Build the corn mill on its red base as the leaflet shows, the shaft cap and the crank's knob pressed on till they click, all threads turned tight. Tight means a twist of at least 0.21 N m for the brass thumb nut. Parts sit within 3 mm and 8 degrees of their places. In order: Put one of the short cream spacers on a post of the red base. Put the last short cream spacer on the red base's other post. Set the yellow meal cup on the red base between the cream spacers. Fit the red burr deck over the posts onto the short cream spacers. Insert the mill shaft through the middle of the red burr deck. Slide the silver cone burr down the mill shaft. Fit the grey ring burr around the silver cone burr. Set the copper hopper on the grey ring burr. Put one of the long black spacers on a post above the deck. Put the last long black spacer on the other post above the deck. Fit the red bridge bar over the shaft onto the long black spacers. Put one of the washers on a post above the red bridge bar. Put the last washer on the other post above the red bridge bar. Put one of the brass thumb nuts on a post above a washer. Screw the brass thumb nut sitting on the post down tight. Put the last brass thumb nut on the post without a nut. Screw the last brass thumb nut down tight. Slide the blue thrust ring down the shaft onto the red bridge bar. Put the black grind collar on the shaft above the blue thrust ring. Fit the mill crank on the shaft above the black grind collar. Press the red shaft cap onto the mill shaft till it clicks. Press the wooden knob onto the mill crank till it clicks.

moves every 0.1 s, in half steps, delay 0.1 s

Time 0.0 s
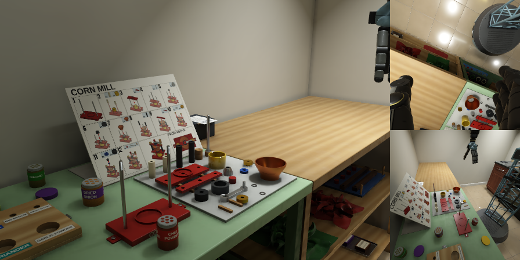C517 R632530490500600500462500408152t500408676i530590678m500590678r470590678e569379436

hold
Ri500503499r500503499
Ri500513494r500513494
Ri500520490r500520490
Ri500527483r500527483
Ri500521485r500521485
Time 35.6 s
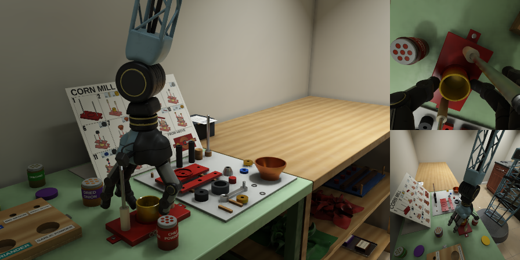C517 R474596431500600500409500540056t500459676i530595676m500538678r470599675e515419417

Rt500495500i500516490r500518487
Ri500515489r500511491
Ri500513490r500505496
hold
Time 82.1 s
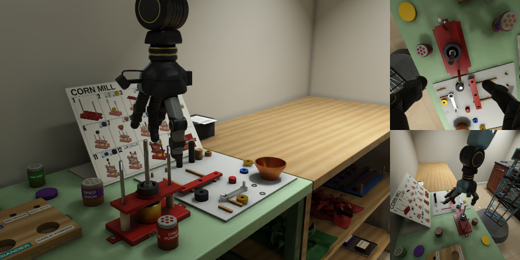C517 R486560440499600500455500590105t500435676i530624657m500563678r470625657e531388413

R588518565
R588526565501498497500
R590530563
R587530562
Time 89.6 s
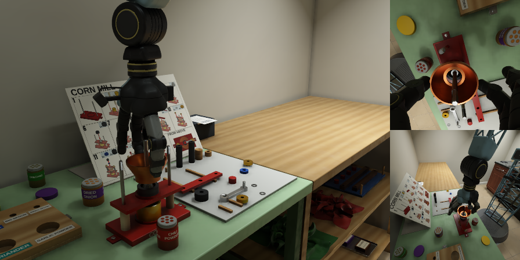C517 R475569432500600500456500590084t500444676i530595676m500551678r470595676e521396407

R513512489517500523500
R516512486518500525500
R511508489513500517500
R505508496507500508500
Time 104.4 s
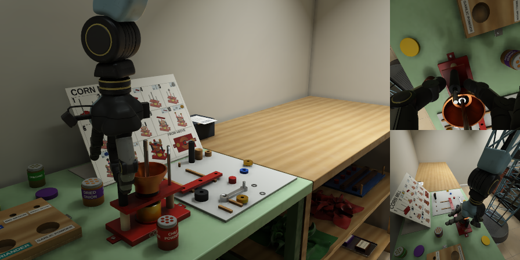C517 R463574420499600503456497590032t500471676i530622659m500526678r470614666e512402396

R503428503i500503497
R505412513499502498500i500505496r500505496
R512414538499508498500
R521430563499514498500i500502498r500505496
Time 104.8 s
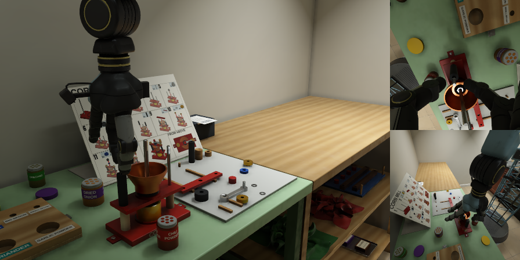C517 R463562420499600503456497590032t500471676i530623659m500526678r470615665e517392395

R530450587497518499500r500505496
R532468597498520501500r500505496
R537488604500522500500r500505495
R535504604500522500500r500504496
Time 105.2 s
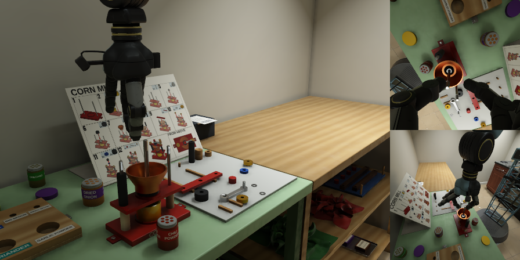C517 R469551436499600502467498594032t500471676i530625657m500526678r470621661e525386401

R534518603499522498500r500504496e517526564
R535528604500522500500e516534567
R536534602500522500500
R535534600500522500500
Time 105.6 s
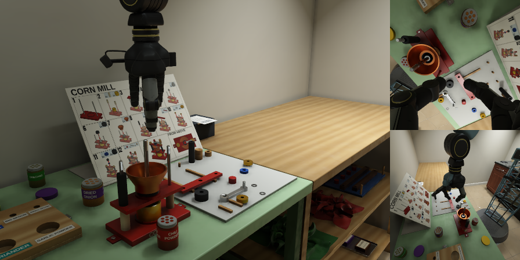C517 R476553456500600502482498598032t500471676i530625657m500526678r470620661e529390413

R534536598500520500500
R533536601500522500500
R533536601501522502500
R535534600501522502500
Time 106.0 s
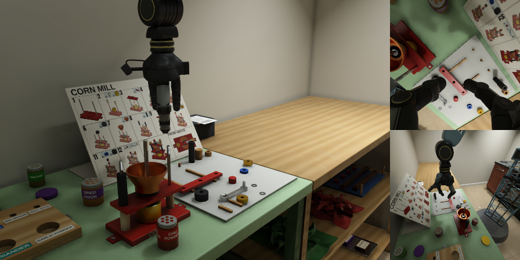C517 R483560476501600501497499600032t500471676i530625657m500526678r470621661e531400425

R535536600501520502500
R535534600500520500500
R533536601500522500500
R533534599500522500500
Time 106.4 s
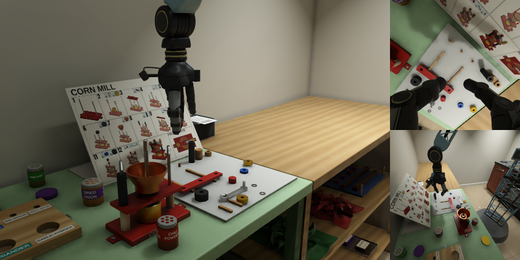C517 R490568497501600500512500599032t500471676i530625657m500526678r470621661e535410436

R533536594501520502500
R530536585501518502500
R523538562501512502500
R514534537502508499500
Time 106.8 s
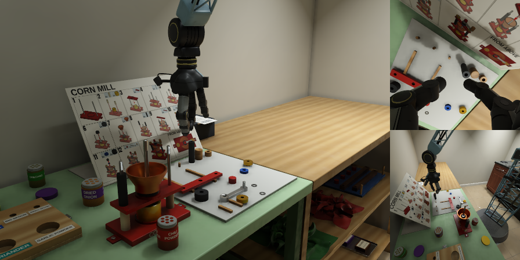C517 R496575515500600499526500597032t500471676i530625657m500526678r470621661e539423446

R504522516
hold
R499500498501500502500
R501500497
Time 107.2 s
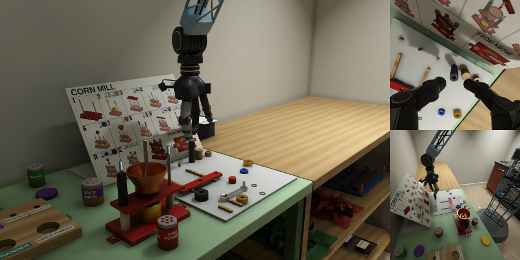C517 R498580521501600500529500596032t500471676i530625657m500526678r470621661e539430449

hold
R500506500
R500520500
R502536499
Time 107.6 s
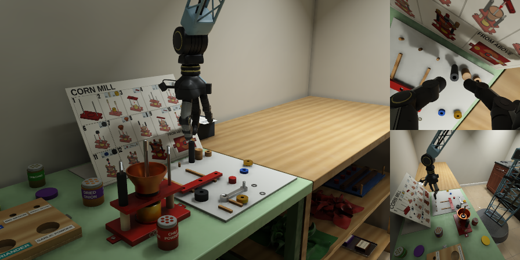C517 R498580520500600500529500596032t500471676i530625657m500526678r470621661e540430449

R500544500
R500542500
R500534500
R502522499
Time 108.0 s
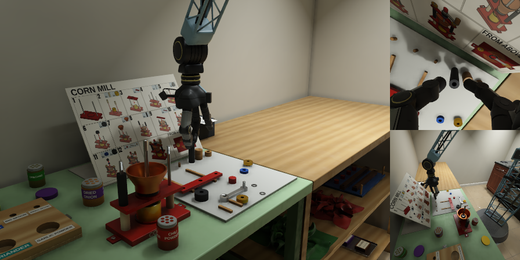C517 R498588521500600500529500596032t500471676i530625657m500526678r470621661e539436450

hold
R499502498
hold
hold
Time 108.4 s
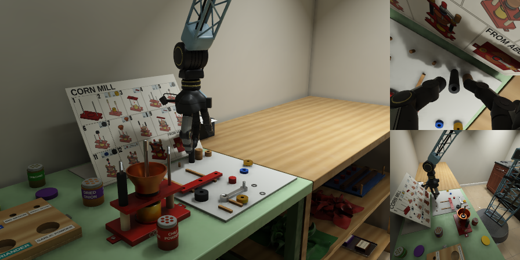C517 R498591520500600500529500596032t500471676i530625657m500526678r470621661e539438451

Rt500501500m500499500r500504496
Rt500504500m500496500
hold
Rt500504500m500496500
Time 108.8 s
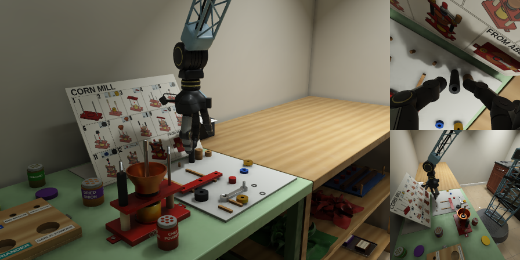C517 R498591520500600500529500596028t500473676i530625657m500524678r470620661e539438451

Rt500504500m500496500
Rt500504500m500496500
Rt500504500m500496500
Rt500504500m500496500
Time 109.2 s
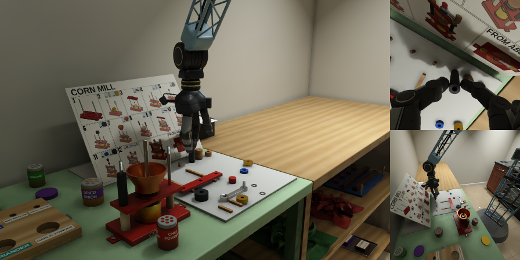C517 R498591520500600500529500596019t500478675i530625657m500520678r470620661e539438451

Rt500504500m500496500
Rt500502500m500496499
Rt500506497i500495505m500488495r500502499
Rt500512495i500493506m500481491r500498502
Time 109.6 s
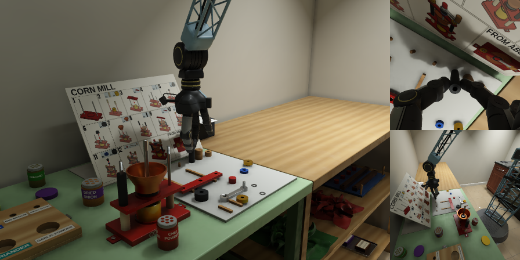C517 R498591520500600500529500596016t500479676i530625657m500518678r470620661e539438451

R500496500t500513495i500493506m500480491r500494505
R500480500t500513495i500492506m500480492r500492506
R500460496i500492506r500492506
R499442479500492500500i500492506r500494504
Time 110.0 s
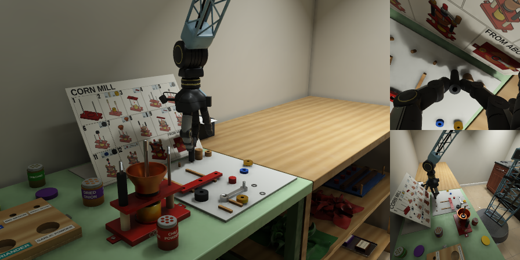C517 R498588520500600500529500596013t500480675i530615665m500517677r470614666e539437451

R493432458500484500500i500492505r500494504
R489434430500476500500i500492505r500494504
R484442410500470500500r500494503e499412462
R484448399499466498500i500494503r500496502e497416456
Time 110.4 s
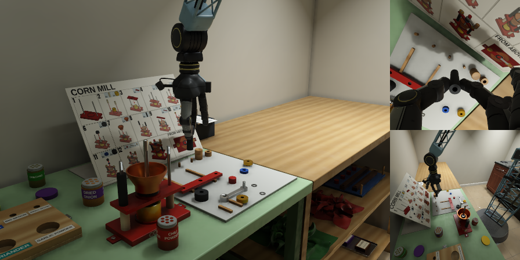C517 R497576510499600500518500598013t500480675i530606671m500517677r470607671e539423446

R485448401499466498500r500497502e498422456
R485448401499466498500i500496502r500495502
R484448399497466499500i500495502r500496502
R486448399497466499500
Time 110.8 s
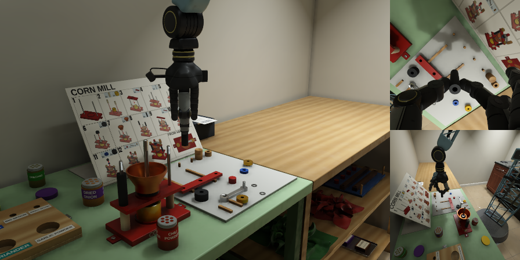C517 R493566491500600501494499600013t500480675i530600674m500517677r470600674e538406437

R484448399497466499500i500496502r500497501
R485448401499466498500
R485448401499466498500
R485450401497466499500i500499500r500498501
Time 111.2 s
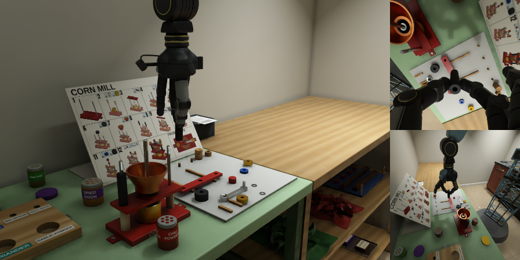C517 R490555470500600501470499595013t500480675i530596676m500517677r470597675e539393426

R485450401498466501500
R487454407498468501500
R487460413499470498500
R491480435499478498500
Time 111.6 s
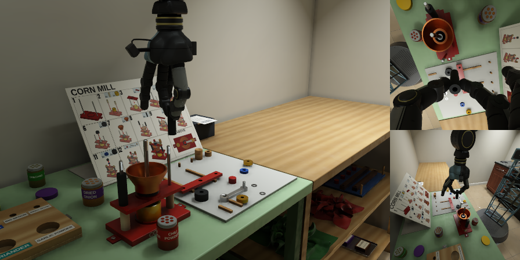C517 R487546451499600501449499586013t500480675i530595676m500517677r470595676e540381415

R492500456499486498500
R499508479497494499500
R497504493
R500500500
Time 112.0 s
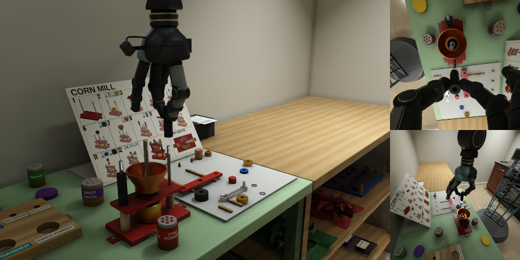C517 R486545443500600500441500581013t500480675i530595676m500517677r470595676e539378410

hold
hold
R500512500501500502500
R499524498501500504500
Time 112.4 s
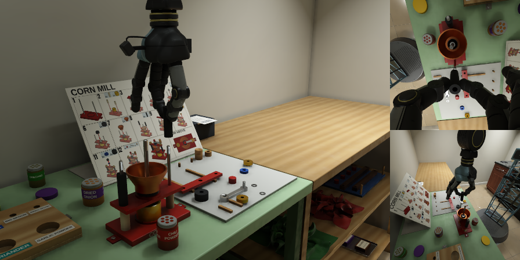C517 R486545443500600500441500581013t500480675i530595676m500517677r470595676e539378411

R501530497
R499524498503500501500
R500516500
R500512500501500502500
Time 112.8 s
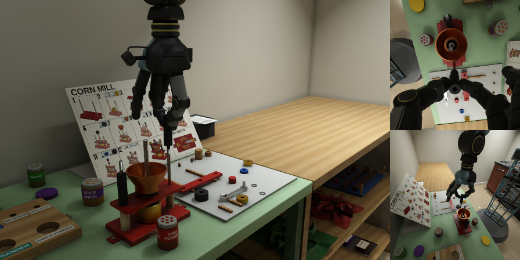C517 R486550443499600501441498581013t500480675i530595676m500517677r470595676e537381412

hold
hold
hold
R501500497
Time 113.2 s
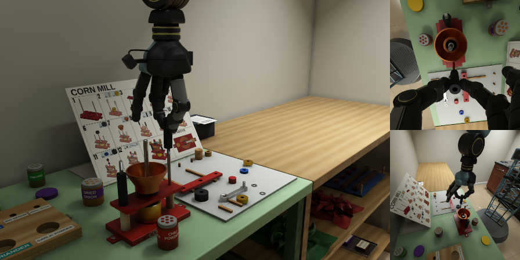C517 R486551443498600501442498581013t500480675i530595676m500517677r470595676e537382412

hold
hold
R500518500
R500540500
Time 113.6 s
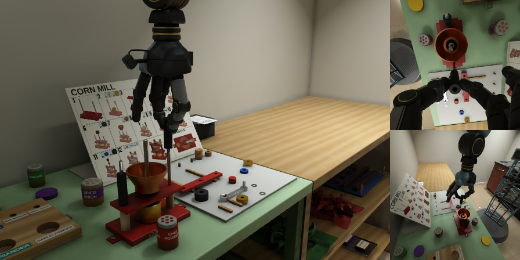C517 R486551443498600501441498581013t500480675i530595676m500517677r470595676e537382412

R500560500
R498568501
R502572499
R502570499
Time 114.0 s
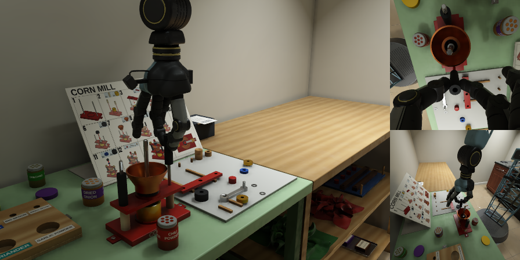C517 R486564443498600501441498581013t500480675i530595676m500516677r470595676e532389415

R502558499
R500544500
R500524500
hold
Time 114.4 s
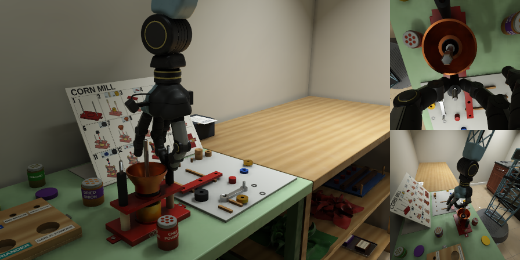C517 R486574443498600501441498581013t500480675i530595676m500516677r470595676e527398418

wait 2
Rt500507498m500490497
Rt500499500m500499500
Rm500501500
hold
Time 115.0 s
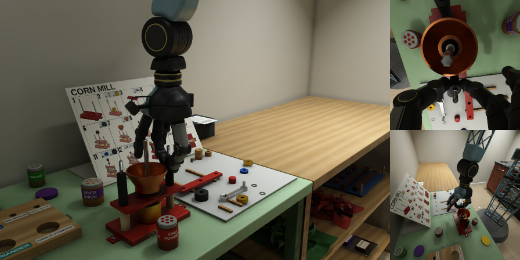C517 R486575443498600501441498581015t500479676i530595676m500518678r470595676e526399418

Rt500500499m500500499
Rt500499500m500501500
Rt500495500i500502499m500505500r500502499
Rt500490500i500515492m500510500r500515492
Ri500517491m500510500r500517491
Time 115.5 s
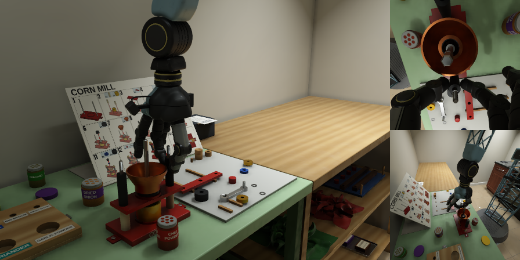C517 R486575443498600501441498581022t500476675i530596675m500521678r470596676e526399418

Rt500494500i500516490m500506500r500516490
Ri500515490r500514490
Ri500513491r500512490
Ri500509493r500509493
